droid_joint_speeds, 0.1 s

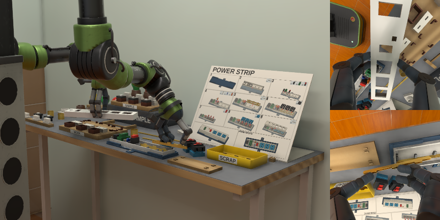R joints -1 -4 88 -40 -92 -58, 449 -299 52, 22 -8 -97, 41 91 1, 44, tips 0 -31 129, 12 33 131, -12 28 130. L joints -23 11 81 -24 -59 -141, 565 52 107, -1 0 -100, 99 16 -1, 51, tips 0 33 145, 12 -35 146, -12 -35 146. Torso joints 779. Base. Camera -957 -877 444, 90 40 -18, 40 -92 0

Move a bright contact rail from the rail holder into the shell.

[-0.46, 0.29, -0.34, 0.15, -0.40, 0.57, 0.76, 0.000, 0.000, 0.000, 0.000, 0.000, 0.000, 0.000, 0.000, 0.000, 0.00, 0.00, 0.00, 0.00, 0.00, 0.00, 0.71, 0.000, 0.000, 0.000, 0.000, 0.000, 0.000, 0.000, 0.000, 0.000, 0.000, 0.000, 0.000, 0.00]
